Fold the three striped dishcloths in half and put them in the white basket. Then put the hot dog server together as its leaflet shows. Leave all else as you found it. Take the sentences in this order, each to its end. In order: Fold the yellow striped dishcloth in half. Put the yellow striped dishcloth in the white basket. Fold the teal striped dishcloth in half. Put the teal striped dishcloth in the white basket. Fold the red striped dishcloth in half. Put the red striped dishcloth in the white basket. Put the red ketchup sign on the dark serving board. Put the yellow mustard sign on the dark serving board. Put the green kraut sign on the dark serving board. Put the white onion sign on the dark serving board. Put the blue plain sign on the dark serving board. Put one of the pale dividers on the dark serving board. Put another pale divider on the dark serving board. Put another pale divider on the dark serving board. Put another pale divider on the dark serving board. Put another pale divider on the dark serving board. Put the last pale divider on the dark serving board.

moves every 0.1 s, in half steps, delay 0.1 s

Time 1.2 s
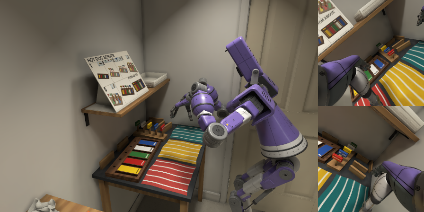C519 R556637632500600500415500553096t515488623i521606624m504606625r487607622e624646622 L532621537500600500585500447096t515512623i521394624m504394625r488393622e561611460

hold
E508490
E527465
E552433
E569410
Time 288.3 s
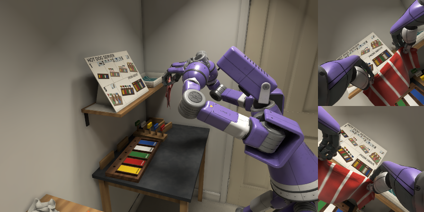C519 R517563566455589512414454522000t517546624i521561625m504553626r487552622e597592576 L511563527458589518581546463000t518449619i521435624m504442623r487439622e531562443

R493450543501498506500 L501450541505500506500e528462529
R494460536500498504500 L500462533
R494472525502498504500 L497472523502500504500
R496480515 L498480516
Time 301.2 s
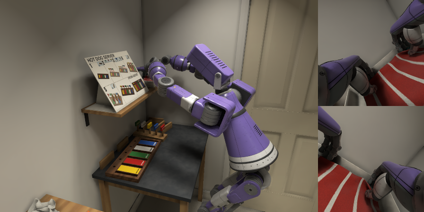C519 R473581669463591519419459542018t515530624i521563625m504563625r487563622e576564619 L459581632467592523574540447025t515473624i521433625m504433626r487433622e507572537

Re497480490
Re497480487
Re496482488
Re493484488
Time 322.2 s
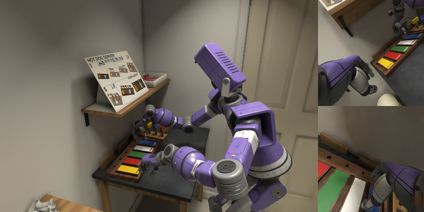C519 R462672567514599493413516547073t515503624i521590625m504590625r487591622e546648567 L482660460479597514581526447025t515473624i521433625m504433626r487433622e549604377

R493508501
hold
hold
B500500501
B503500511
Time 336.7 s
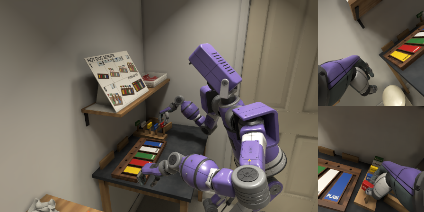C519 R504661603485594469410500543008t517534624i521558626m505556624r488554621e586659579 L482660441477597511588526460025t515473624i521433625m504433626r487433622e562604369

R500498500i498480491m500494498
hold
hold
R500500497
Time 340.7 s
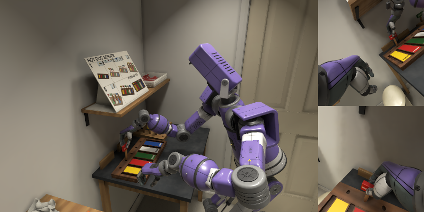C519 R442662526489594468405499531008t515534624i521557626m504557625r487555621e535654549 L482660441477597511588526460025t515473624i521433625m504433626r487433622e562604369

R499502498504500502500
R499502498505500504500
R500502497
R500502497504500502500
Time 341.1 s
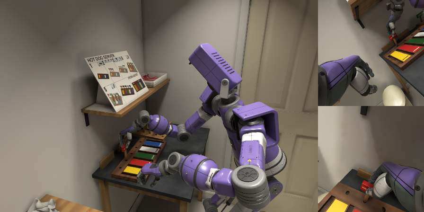C519 R442663526487595471405496531008t515534624i521557626m504557625r487555621e535654549 L482660441477597511588526460025t515473624i521433625m504433626r487433622e562604369

hold
R500500500
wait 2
R500500500499500498500
R500502500
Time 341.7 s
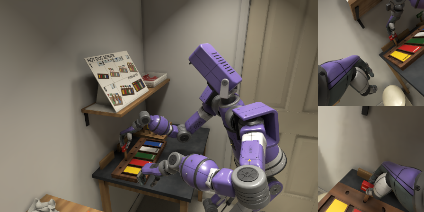C519 R442663525487595472405496531008t515534624i521557626m504557625r487555621e535655549 L482660441477597511588526460025t515473624i521433625m504433626r487433622e562604369

R500502500499500498500
R501504502
R500506500
R500508500
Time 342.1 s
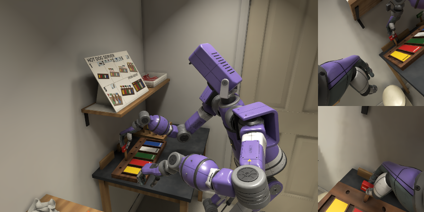C519 R442663525488595472405497531008t515534624i521557626m504557625r487555621e536655549 L482660441477597511588526460025t515473624i521433625m504433626r487433622e562604369

R500506500
R500506500
R500508500
R500508500
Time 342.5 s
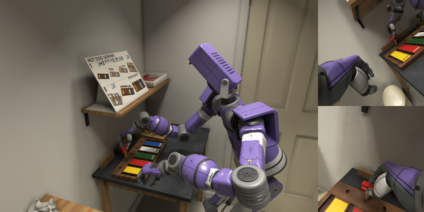C519 R442665525488595472405497531008t515534624i521557626m504557625r487555621e536655549 L482660441477597511588526460025t515473624i521433625m504433626r487433622e562604369

R500506500
R500506500
R500506500
R500506500
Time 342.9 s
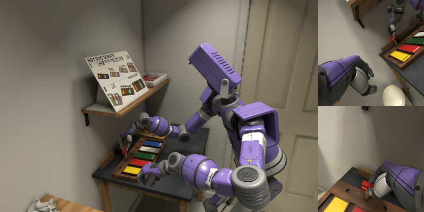C519 R442667525488595472405497531008t515534624i521557626m504557625r487555621e537656549 L482660441477597511588526460025t515473624i521433625m504433626r487433622e562604369

R500506500
R500510500
R500512500
R500500500500500500500
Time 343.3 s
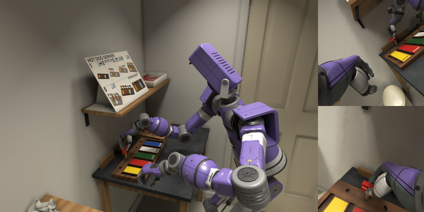C519 R442667525487595471405496531008t515534624i521557626m504557625r487555621e537656549 L482660441477597511588526460025t515473624i521433625m504433626r487433622e562604369

Rt499530486r501497499
hold
hold
hold
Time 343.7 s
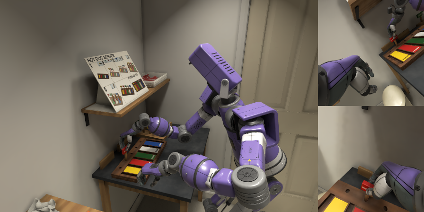C519 R442667525487595471405496531008t515534624i521557626m504557625r488556622e537656549 L482660441477597511588526460025t515473624i521433625m504433626r487433622e562604369

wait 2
R501506502
R501510502
R502516499500500497500
R502518499
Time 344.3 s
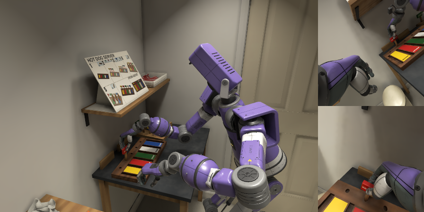C519 R442667525487595471405496531008t515534624i521557626m504557625r488556622e537656549 L482660441476597511588526460025t515473624i521433625m504433626r487433622e562604369

hold
R501518502
R501520502
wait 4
R502520499
hold
hold
hold
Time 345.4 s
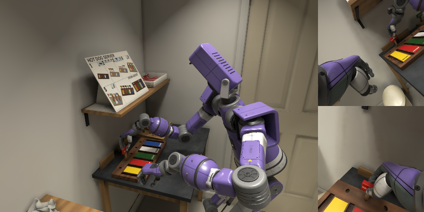C519 R442667525487595471405496531008t515534624i521557625m504557625r488556622e537656548 L482660441477597511588526460025t515473624i521433625m504433626r487433622e562604369

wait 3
R503516500
R503514500
R500514500
R500512500
R502510499t499529487r500496498
hold
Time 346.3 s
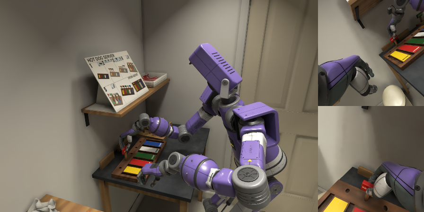C519 R442667525487595471405497531008t515534624i521557625m504557625r488556622e537656548 L482660441477597511588526460025t515473624i521433625m504433626r487433622e562604369

R500508500
R501506502
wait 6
R500504500
R500500500
R500498500
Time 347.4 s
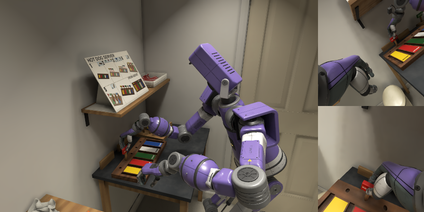C519 R442667525488595471405497531008t515534624i521557625m504557625r487556621e537656548 L482660441477597511588526460025t515473624i521433625m504433626r487433622e562604369

R500496500
R500494500
hold
R500498500
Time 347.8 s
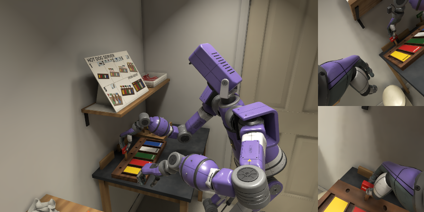C519 R442666525488595472405497531008t515534624i521557626m504557625r487556621e536655548 L482660441477597511588526460025t515473624i521433625m504433626r487433622e562604369

hold
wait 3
R500504500t502535483i499477489m501491496
R500512500t502537482i499476489m501490496
R500520500t502537481i499476488
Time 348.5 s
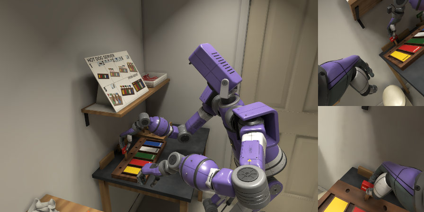C519 R442667525488595472405497531008t515535624i520557625m504557625r487556621e537656548 L482660441477597511588526460025t515473624i521433625m504433626r487433622e562604369

R500522500i499475488
R503532500
R503538500
R503542500t504538480i498477489m500490495
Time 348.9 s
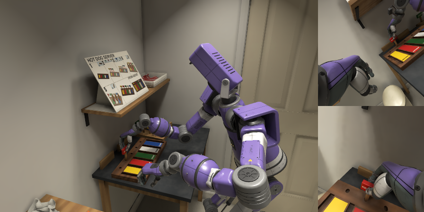C519 R442670525487595471405496531008t515535624i522557626m504557625r487556621e538657548 L482660441477597511588526460025t515473624i521433625m504433626r487433622e562604369

R500530500
R502526499
R500518500t505534482i500475488m501490495
R502522499
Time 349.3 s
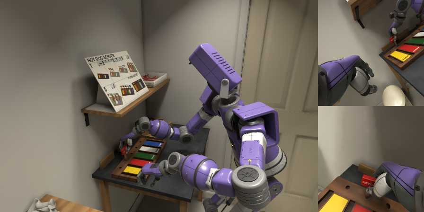C519 R442673525487595471405496531005t516538623i520558626m503556625r488553620e539657548 L482660441476597511588526460025t515473624i521433625m504433626r487433622e562604369

R502528499
R502532499
R502524499t499529484i499482491m502486493r500499500
R503520498t500529484i499481491m502487494
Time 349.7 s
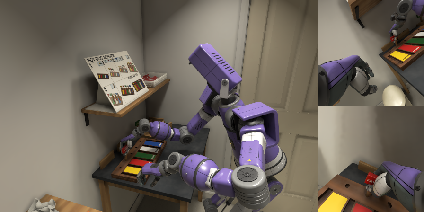C519 R442677526487595472405497531000t519545621i521553624m504556624r488552620e540658548 L482660441477597511588526460025t515473624i521433625m504433626r487433622e562604369

R503518498t501528484m501489495r500499500
R502518499r500498500
R502520499i497478489m500488495
R503520500
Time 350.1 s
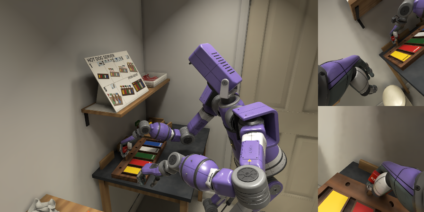C519 R441680525487595472405496531000t519548620i522555625m504554624r488550620e541659548 L482660441477597511588526460025t515473624i521433625m504433626r487433622e562604369

R506522501r500498500
R506524501i498477489
R506524501
R505524504r500498499
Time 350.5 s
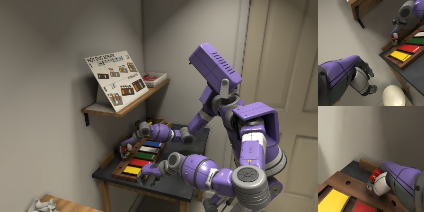C519 R441682525487595472405496531000t519548620i522555625m504554624r488548620e542659547 L482660441477597511588526460025t515473624i521433625m504433626r487433622e562604369

R505526504
R507524502
Rt501526485
hold
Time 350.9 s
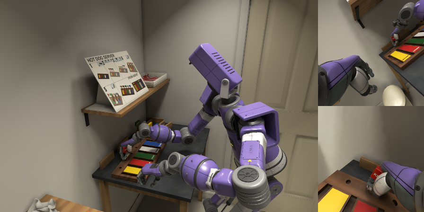C519 R441684525487595472405496531000t520548620i522555625m504554624r488547619e542659547 L482660441477597511588526460025t515473624i521433625m504433626r487433622e562604369

hold
R506514505t500514493i498488495m500495498
R506508505t500500499i500499500m500499500
R505504504t500499500i500501500m500501500r500501500
R505500504t499499500i501501500r500502500
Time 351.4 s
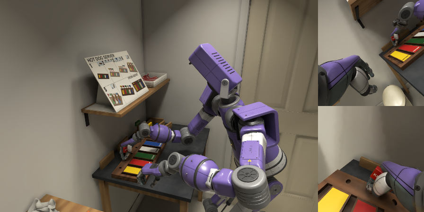C519 R441684525487595472405496531000t521546621i521556626m504556625r488547619e542659547 L482660441477597511588526460025t515473624i521433625m504433626r487433622e562604369

R504494502t499499499i500501499m500501499r500503500
R502490503t499499499i500502499m500501499r500504500
R500486503t497488502i500509500m500508500r499512501
R500488500t495477503i500514500m500516500r500517502
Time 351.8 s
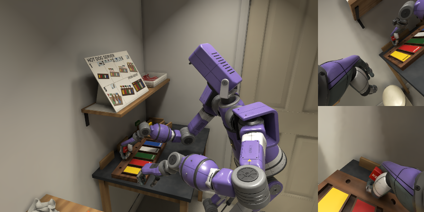C519 R442682525488595472405497531004t520541621i522560625m504560624r488553619e542659548 L482660441477597511588526460025t515473624i521433625m504433626r487433622e562604369

R500490500t493470502i500515500m500516500r500520502
R500490500t496482501i499509500m500509500r500515502
R500492500t499495501r500509501
R500496500
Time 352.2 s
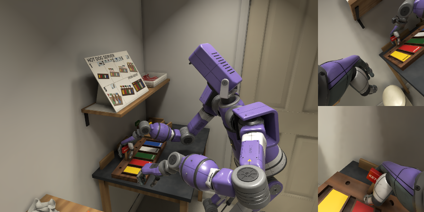C519 R442680525488595472405497531044t514516624i521574625m504575625r487574622e541659548 L482660441477597511588526460025t515473624i521433625m504433626r487433622e562604369

R500498500m500500501
hold
Rt500501500
hold
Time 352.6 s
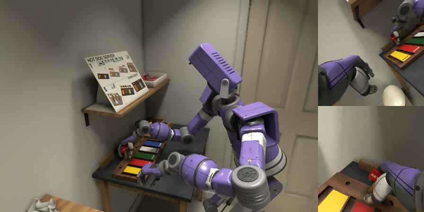C519 R442679525488595472405497531042t515518624i521575625m504575626r488575622e541659548 L482660441477597511588526460025t515473624i521433625m504433626r487433622e562604369

hold
R500496500500502500500
R500492503497502500500
R501488504496504498500
R502484506496504498500
R502482506496506498500
